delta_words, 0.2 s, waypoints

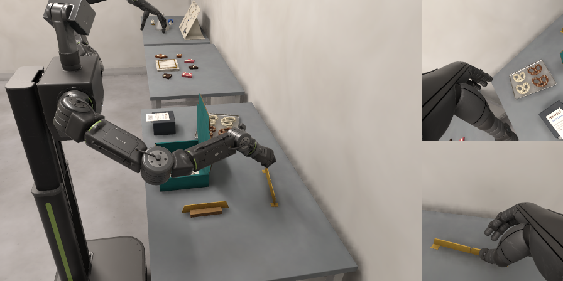R 218 776 1082, 7 87 49, 99 0 -13, 20, tips 13 23 105, 20 56 105, 5 56 105, -8 34 55, -18 33 50. L -248 435 1608, 0 100 0, -98 0 -17, 81, tips 13 10 103, 18 -89 104, 3 -90 105, -11 -90 102, -24 -88 86. Base. Camera 945, 1 54 84, 100 -3 0

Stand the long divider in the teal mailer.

R left 2 tipaway 0 close 1t500500500i500500500m500500500r500500500l500500500 L left 2 B519462552
